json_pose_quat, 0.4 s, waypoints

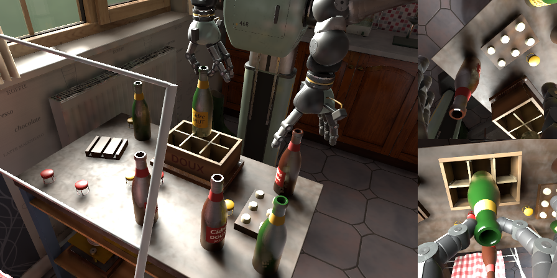R 463 -35 351, 1 5 -100, 0 100 5, 19, tips 0 -20 144, 23 78 145, 0 18 146, -23 88 141. L 541 300 277, 1 -1 -100, 72 -70 1, 126, tips 0 76 145, 23 -74 147, 0 -74 147, -23 -74 147. Base. Camera 1217 378 702, -73 -37 -57, -48 87 5
{"right": {"position": [0.463, -0.035, 0.351], "rotation": [0.003, 0.000, 1.000, 0.026], "gripper": 0.019, "thumb": [0.000, -0.020, 0.144], "index": [0.023, 0.078, 0.145], "middle": [0.000, 0.018, 0.146], "ring": [-0.023, 0.088, 0.141]}, "left": {"position": [0.541, 0.300, 0.277], "rotation": [0.004, 0.921, 0.389, 0.002], "gripper": 0.126, "thumb": [0.000, 0.076, 0.145], "index": [0.023, -0.074, 0.147], "middle": [0.000, -0.074, 0.147], "ring": [-0.023, -0.074, 0.147]}, "base": [0.000, 0.000, 0.000]}

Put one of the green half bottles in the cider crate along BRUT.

{"right": {"position": [0.431, -0.038, 0.346], "rotation": [-0.001, -0.005, 1.000, 0.029], "gripper": 0.004, "thumb": [0.000, -0.002, 0.137], "index": [0.023, 0.078, 0.144], "middle": [0.000, -0.008, 0.134], "ring": [-0.023, 0.089, 0.141]}, "left": {"position": [0.541, 0.300, 0.276], "rotation": [0.003, 0.922, 0.387, 0.002]}}
